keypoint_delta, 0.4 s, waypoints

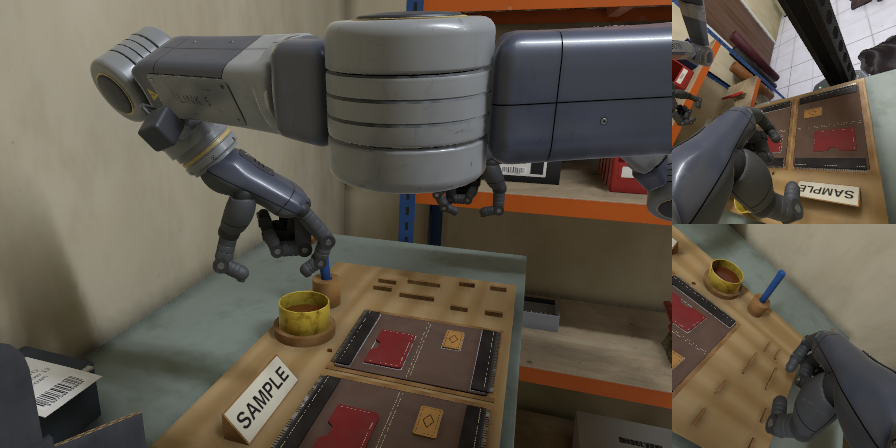R 218 246 837, 0 100 0, -96 0 28, 19, tips 17 23 106, 17 71 108, 6 44 74, -10 40 66, -21 39 59. L -65 217 516, 0 100 1, -99 0 -16, 34, tips 16 -13 111, 15 -81 111, 7 -44 74, -10 -40 66, -21 -39 59. Base. Camera 1229, 0 29 96, 100 0 0

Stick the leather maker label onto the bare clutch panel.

R509490530502500500502500500t500500501i500499500m500500499r500500499l500500500 L500500501495500499504500500t500500500i500500501m500500499r500501499l500500500 B500500500
